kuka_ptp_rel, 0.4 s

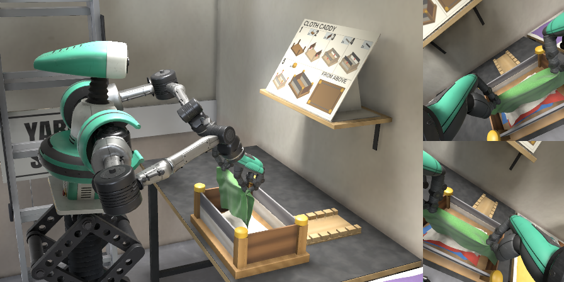R joints 101 106 -81 130 -93 65 -151, 402 -362 1033, 0 13 -99, 100 -1 0, 0, tips 11 42 120, 23 43 123, 5 56 121, -10 43 56, -22 42 51. L joints 112 -5 -90 95 67 -88 103, 405 -199 1034, 0 -12 -99, -100 0 0, 0, tips 11 -46 120, 22 -42 122, 6 -60 123, -10 -44 56, -22 -42 51. Torso joints 242. Base. Camera -222 -1565 1660, 37 87 -34, 92 -39 2

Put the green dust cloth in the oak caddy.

R: PTP_REL {A1 -1.37, A2 3.50, A3 -1.51, A4 3.04, A5 -1.12, A6 -2.73, A7 -0.21}
L: PTP_REL {A1 -1.23, A2 -0.26, A3 -1.25, A4 2.89, A5 -1.44, A6 -0.38, A7 3.29}
